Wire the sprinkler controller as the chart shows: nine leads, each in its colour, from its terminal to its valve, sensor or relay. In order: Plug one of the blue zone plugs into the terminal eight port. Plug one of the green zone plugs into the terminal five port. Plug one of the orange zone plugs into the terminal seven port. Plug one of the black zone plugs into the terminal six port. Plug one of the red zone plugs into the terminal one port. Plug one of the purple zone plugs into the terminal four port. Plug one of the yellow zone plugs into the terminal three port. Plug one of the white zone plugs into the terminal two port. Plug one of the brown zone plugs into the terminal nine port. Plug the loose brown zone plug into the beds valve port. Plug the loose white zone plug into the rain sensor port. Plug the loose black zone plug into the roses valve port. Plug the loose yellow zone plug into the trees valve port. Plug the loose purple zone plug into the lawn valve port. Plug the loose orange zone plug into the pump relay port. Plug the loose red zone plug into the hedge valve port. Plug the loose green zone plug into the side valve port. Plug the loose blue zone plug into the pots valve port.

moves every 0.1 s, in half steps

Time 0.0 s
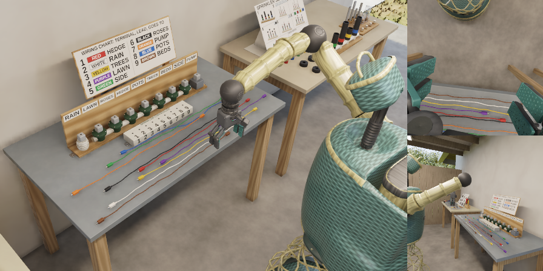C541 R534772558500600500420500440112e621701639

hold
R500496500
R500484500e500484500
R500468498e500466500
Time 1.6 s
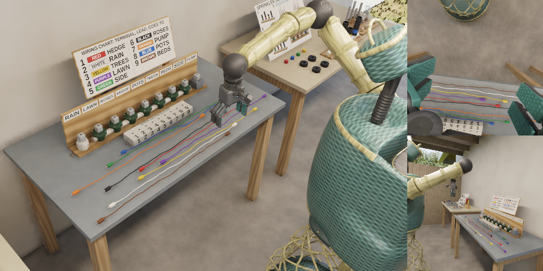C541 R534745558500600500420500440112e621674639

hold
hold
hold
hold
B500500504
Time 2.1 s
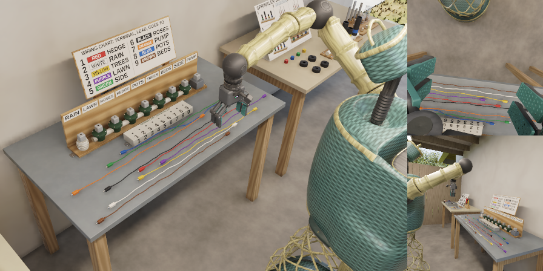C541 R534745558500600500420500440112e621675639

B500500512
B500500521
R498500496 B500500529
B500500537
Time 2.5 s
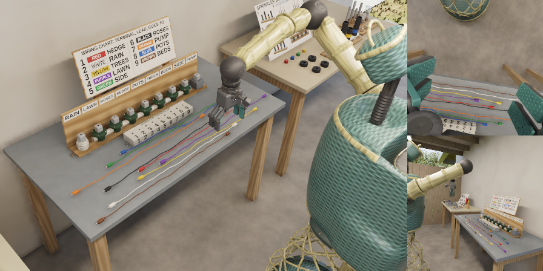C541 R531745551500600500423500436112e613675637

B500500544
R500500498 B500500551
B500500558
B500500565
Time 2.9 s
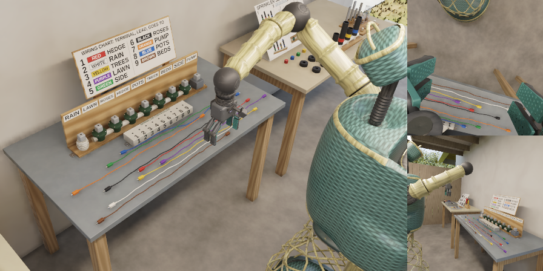C541 R525745532500600500434500425112e593675629

B500500570
R500500498 B500500574
B500500577
B500500580
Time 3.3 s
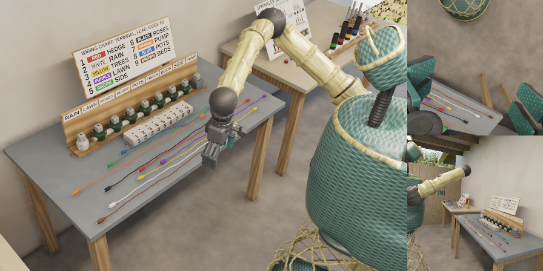C541 R522745506500600500449500414112e567675612

R500498498 B500500582
B500500583
B500500584
R502500500 B500500583
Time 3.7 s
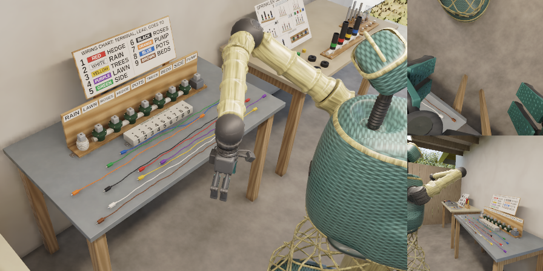C541 R526745469500600500475500403112e543675587

B500500581
B500500579
B500500575
B500500571
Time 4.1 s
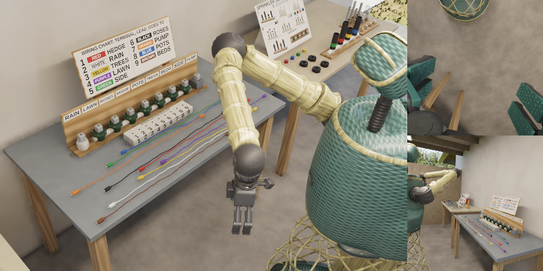C541 R537745439500600500498500400112e526675557

B500500566
B500500561
B500500554
B500500547
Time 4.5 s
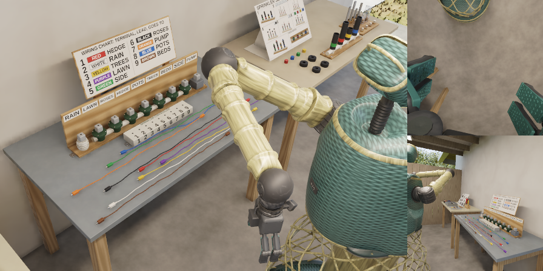C541 R550745420500600500515500401112e518675533

R500500502 B500500539
B500500532
R498500502 B500500524
B500500515
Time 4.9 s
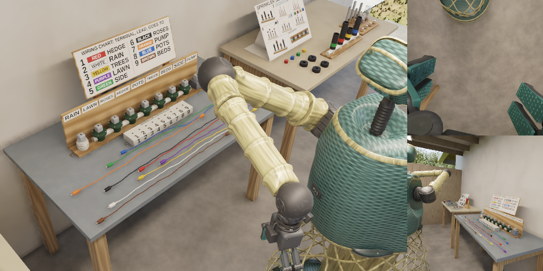C541 R560745408500600500527500404112e516675519

R498498502
B505500501
B514500500
B524500500
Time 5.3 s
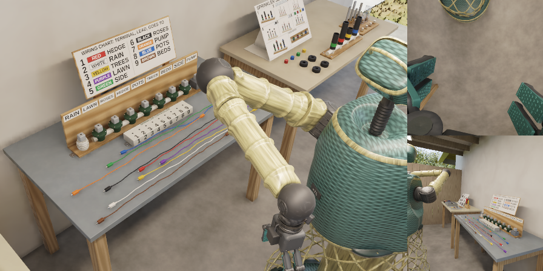C541 R559745407500600499528500404112e513675517

B534500499
B544500499
B552500500
B558500500
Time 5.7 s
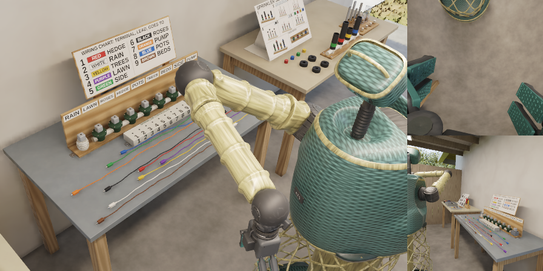C541 R544745402500600500528500404112e496675512

R498502498 B562500500
B564500501
B565500501
B564500500
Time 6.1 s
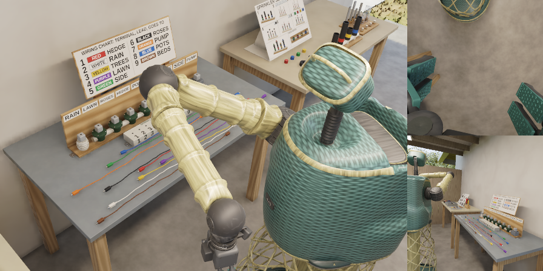C541 R515745394500600500528500404112e470675504

B560500500
B554500500
B547500500
B539500500
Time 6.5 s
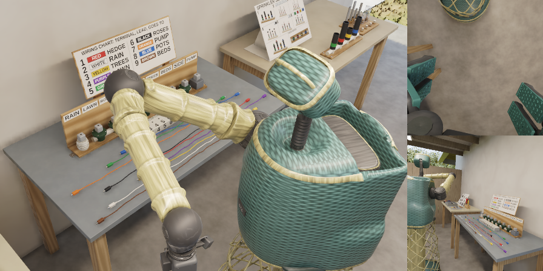C541 R494745387500600500528500404112e447675497

B530500500
B519500500
hold
B501500495
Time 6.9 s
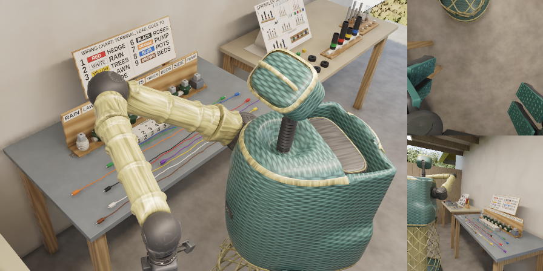C541 R483746384500600500528500404112e439675495

B500500486
B500500475
B499500465
R498500502 B499500455
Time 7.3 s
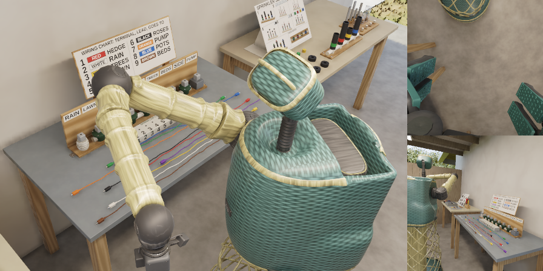C541 R477746391500600500521500402112e440675504

R502498504 B500500446
B500500439
B500500432
B500500427
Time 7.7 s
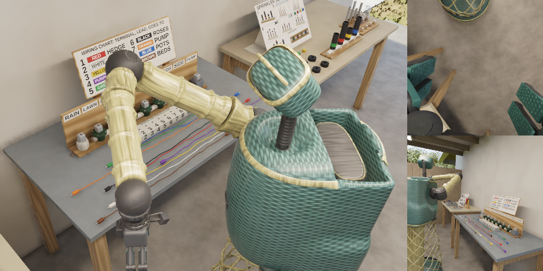C541 R463746411500600500503500400112e447675529

R502498502 B500500423
B500500420
B500500419
B500500420
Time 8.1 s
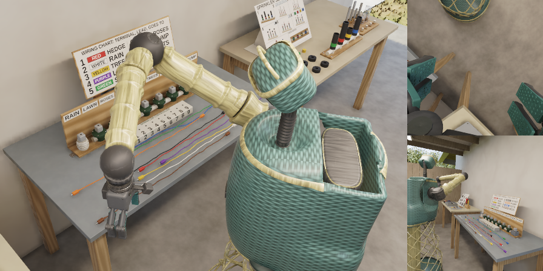C541 R451745440500600500480500402112e462675559

B500500421
B500500424
B500500429
B500500434
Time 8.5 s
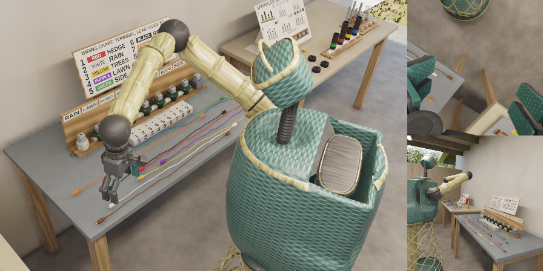C541 R445745471500600500458500409112e483675584

B500500441
B500500450
R500500496 B500500458
B500500468
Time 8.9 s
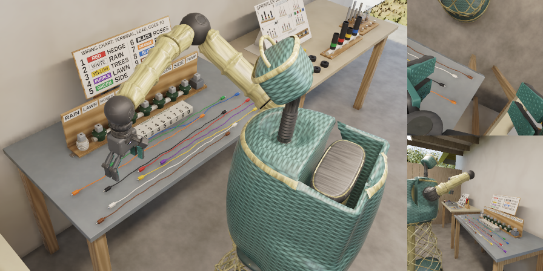C541 R446745492500600500445499417112e500675597

B500500478
B500500489
R500500496
hold
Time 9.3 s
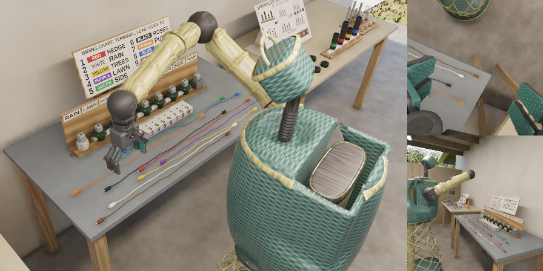C541 R446745497500600500441499419112e505675600

hold
hold
R500500502
R499504508500504500500
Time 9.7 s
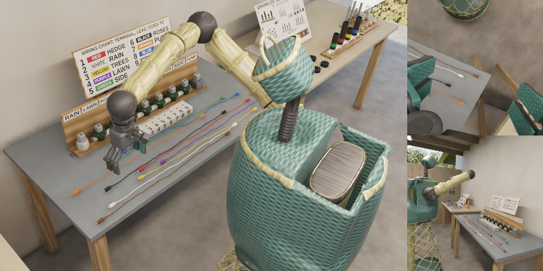C541 R446745497500600500441500419112e505675600

R496510519500510500494
R492520537500516500500
R487526556500524500488
R483534570500532500500
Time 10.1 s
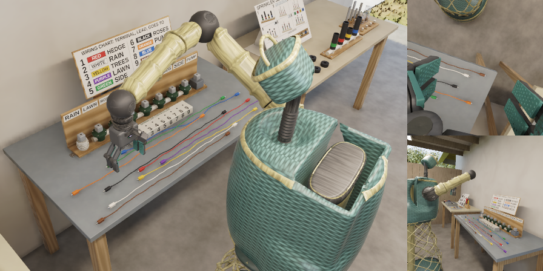C541 R445748502500600500434500425103e508676605

R480540578500534500493
R480544580500536500500
R480542580502536500494
R482542582502538500500
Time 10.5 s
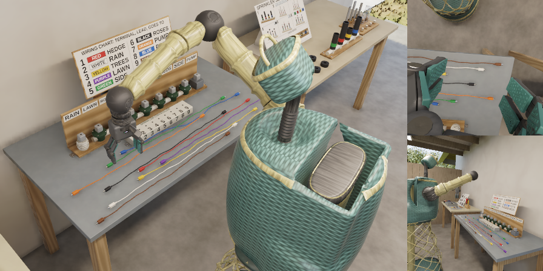C541 R440758521500600500415500447085e513679614

R482542580500538500494
R482544580500536500500
R480546580500536500494
R480546578502536502500
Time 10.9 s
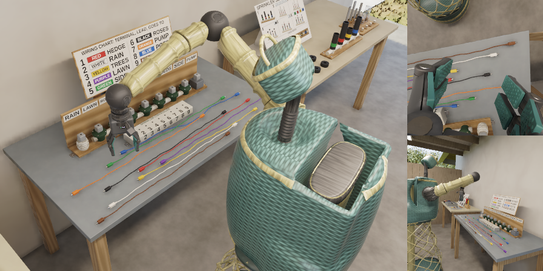C541 R436768539500600499404500473073e518684622

R482546578502536502494
R482544578500536500500
R482546578500536500494
R481548576502536500500
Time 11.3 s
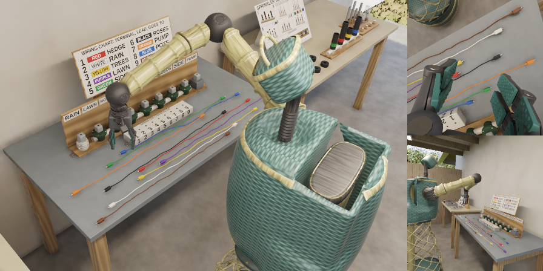C541 R432778556500600499400500500060e522688628

R481550574502536500494
R481550576500538502500
R481550576500538502495
R481552576500536502500
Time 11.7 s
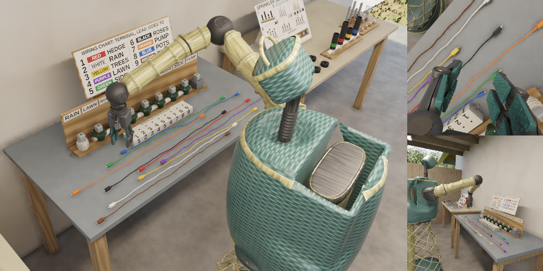C541 R428789573500600499404500528048e524694632

R483554572502536500493
R483554570502536500500
R483556570502536500495
R483560570500536502500
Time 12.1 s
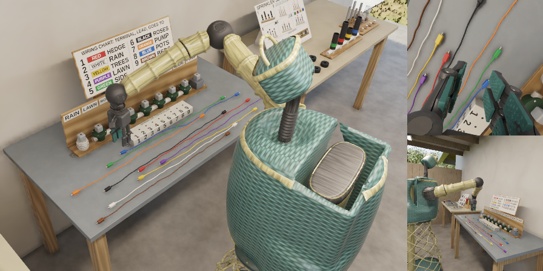C541 R424801588501600500415501553035e525700635

R484562566500536502495
R486564558500534500500
R487562548502530500500
R491556533502522502500
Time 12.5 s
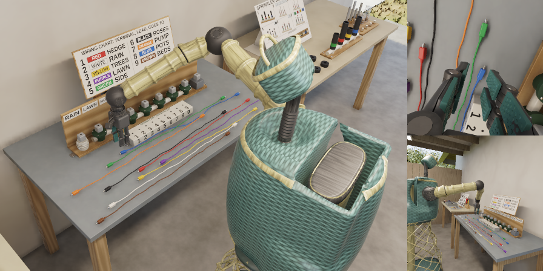C541 R421815601501600499431501572030e524708637

R496546520502514502500
R499530510
R498518502500502502497
hold
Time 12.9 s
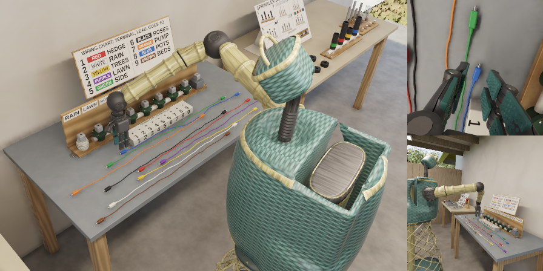C541 R420823604500600500436500577030e523712638

R500502500500500500500
R500500498
hold
hold
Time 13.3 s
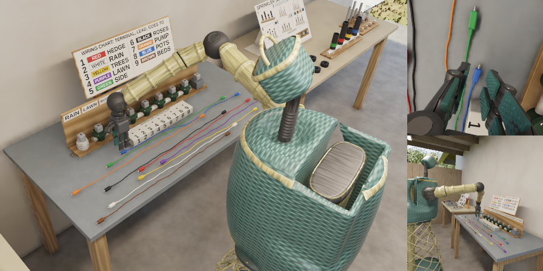C541 R420823604500600500436500577027e522712637

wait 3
R500502500
R502506502
R502512504
R503518506
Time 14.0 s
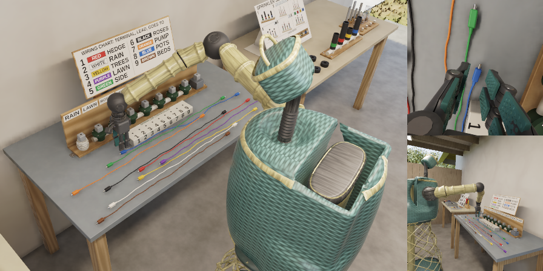C541 R420824605500600500436500577027e522713638

R501522506
R501526506
R502524504
R502522504
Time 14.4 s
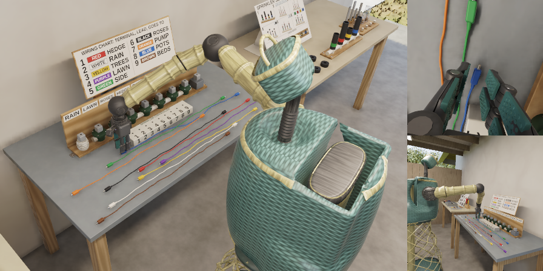C541 R421830606500600500436500577027e522716638

R500518504
R500518502
R500516500
R500514500
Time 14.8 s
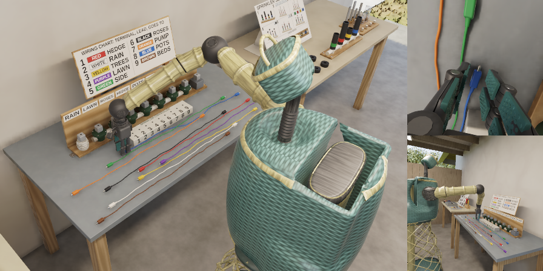C541 R421834607500600500436500577027e521718638

R500510500
R500508498
hold
hold
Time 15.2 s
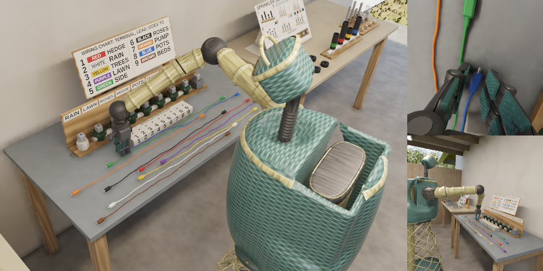C541 R421835606500600500436500577027e521719638

R500500500500500500473
hold
hold
hold
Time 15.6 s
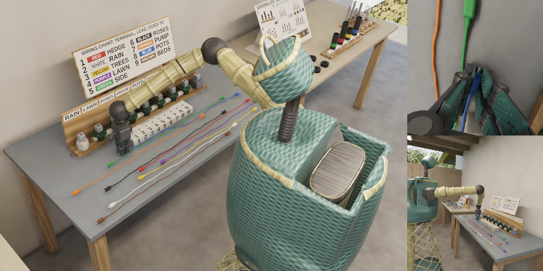C541 R421836607500600500436500577012e521720638

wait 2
R500496498
R498492496500504500500
R491490493500512500500
R487490489500518500500
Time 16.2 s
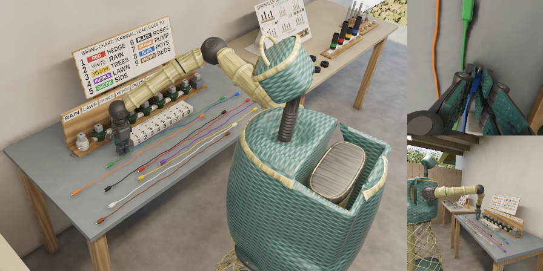C541 R420834606500600500439500579012e520719637

R482492486500526500500
R478496484500532500500
R476500482500534500500
R478502484500532500500
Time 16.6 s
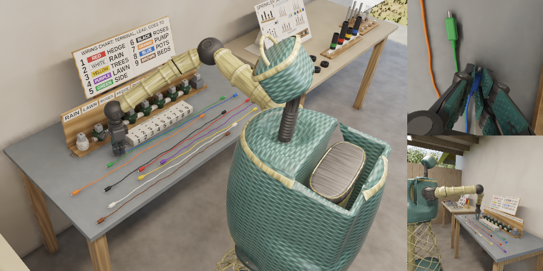C541 R416834603500600499458501591012e516718634

R483504488502526500500
R487506489502518502500
R491508491500510502500
R495506494500504500510
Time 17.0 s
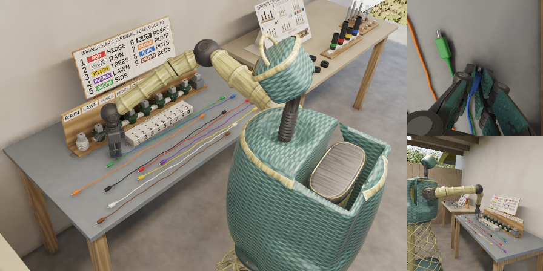C541 R413835601500600500471500596012e513719631

hold
hold
hold
hold
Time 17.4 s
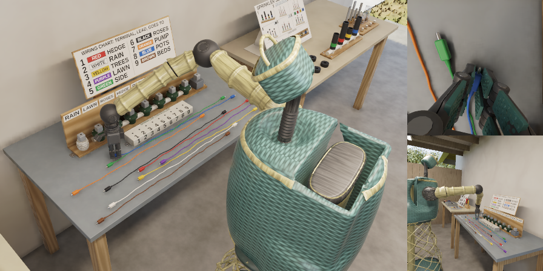C541 R413835600500600500472500596013e512719631

hold
hold
R502496500
R502494500500502500503
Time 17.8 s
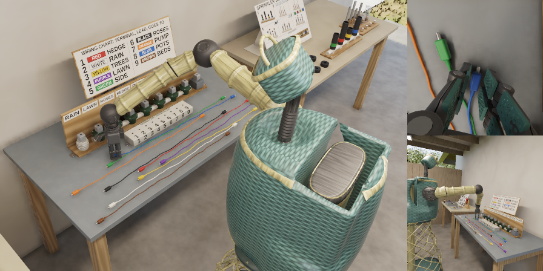C541 R413835600500600500472500596022e512719631

R500486500
R500480500
R500478500
R500480498500500500503
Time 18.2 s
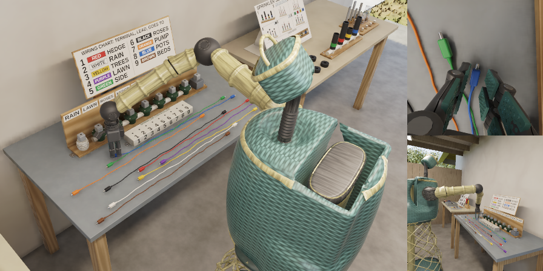C541 R413831600500600500473500596025e513716631

R500486498
R500490500
hold
hold
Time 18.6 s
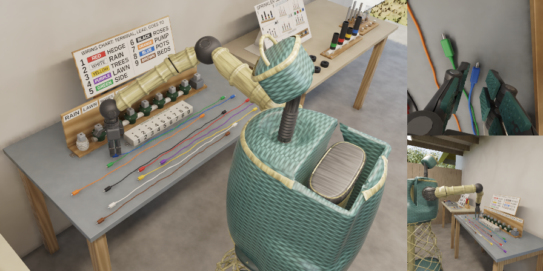C541 R413829600500600500473500596028e514715631

hold
R500498498499494506500
R500494498495488511500
R502492498493482515500
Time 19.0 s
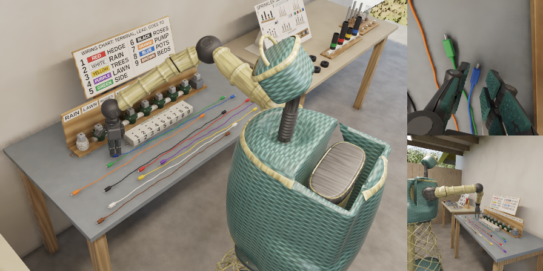C541 R413829600496600499468500595028e516715633

R502492498494480517500
R500492498492478519500
R502492498490476521500
R502492500488474521500
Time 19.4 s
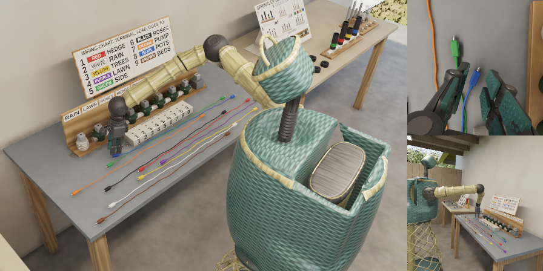C541 R413827600483598492453500588028e524717640

R504492498486474521500
R504492500484474522500
R504492498482474522500
R502492498480478522500
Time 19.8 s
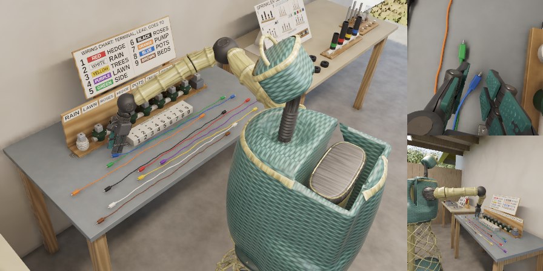C541 R414825599471593476437500577028e535725648

R502494498480482522500
R502496498478486522500
R502496498478488522500
R504496498478494522500
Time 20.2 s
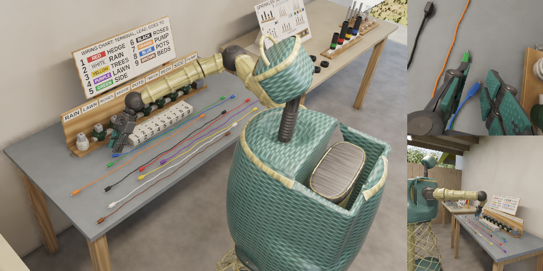C541 R414824599462584461429500570028e545738654

R504498498478500522500
R502500498478508522500
R502500498478514520500
R502500498478518520500
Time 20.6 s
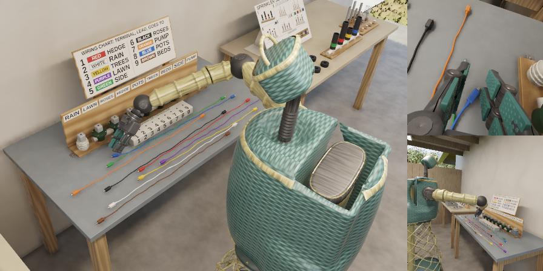C541 R414824599447568450432500573028e556749658

R502502498480522522500
R502504498482526522500
R502504498484528522500
R502504500488528521500
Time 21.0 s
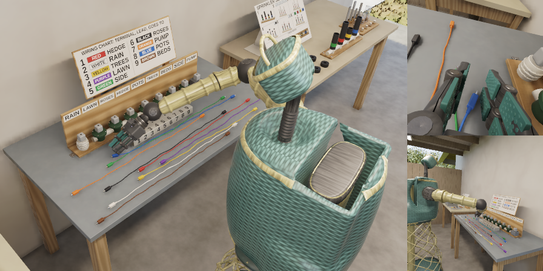C541 R415824599428552454446500584028e564756659

R500504498490526519500
R499502494490526517500e455404494
R502504498492526517500
R503504506496526517500
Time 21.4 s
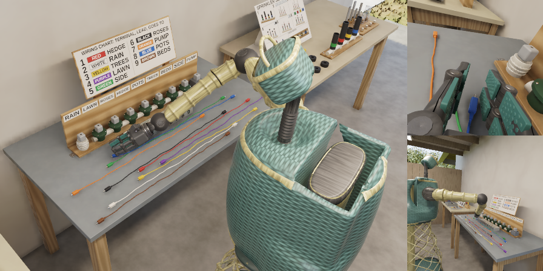C541 R415825598414538466463500593028e558740659

R502502504495524515500
R500504504497518508500e471476489
hold
R498500496
